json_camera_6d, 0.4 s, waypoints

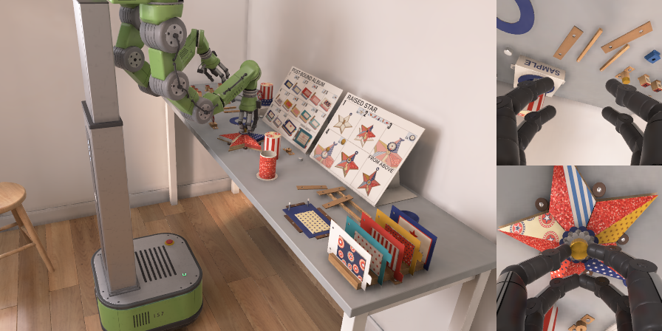R 0 -158 1891, -4 89 44, 40 -39 83, 15, tips 18 -15 146, 18 16 146, -18 5 142, -18 -5 142. L -144 -435 2175, 35 57 75, -78 -27 57, 56, tips 18 36 147, 18 -36 147, -18 -35 147, -18 36 147. Base. Camera 763, 4 -90 -44
{"right": {"position": [0.000, -0.158, 1.891], "rotation": [-0.916, -0.209, 0.343, 0.400, -0.394, 0.827], "gripper": 0.015, "thumb": [0.018, -0.015, 0.146], "index": [0.018, 0.016, 0.146], "middle": [-0.018, 0.005, 0.142], "ring": [-0.018, -0.005, 0.142]}, "left": {"position": [-0.144, -0.435, 2.175], "rotation": [-0.525, 0.779, -0.344, -0.775, -0.271, 0.571], "gripper": 0.056, "thumb": [0.018, 0.036, 0.147], "index": [0.018, -0.036, 0.147], "middle": [-0.018, -0.035, 0.147], "ring": [-0.018, 0.036, 0.147]}, "base": [0.000, 0.000, 0.000]}

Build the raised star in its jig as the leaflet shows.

{"right": {"position": [-0.003, -0.155, 1.887], "rotation": [-0.696, -0.342, 0.631, 0.717, -0.285, 0.636], "gripper": 0.000, "thumb": [0.019, 0.013, 0.131], "index": [0.017, -0.025, 0.121], "middle": [-0.018, -0.022, 0.125], "ring": [-0.018, 0.022, 0.124]}, "left": {"position": [-0.144, -0.435, 2.175], "rotation": [-0.525, 0.779, -0.343, -0.775, -0.271, 0.571], "gripper": 0.056, "thumb": [0.018, 0.036, 0.147], "index": [0.018, -0.036, 0.147], "middle": [-0.018, -0.035, 0.147], "ring": [-0.018, 0.036, 0.147]}, "base": [0.000, 0.000, 0.000]}
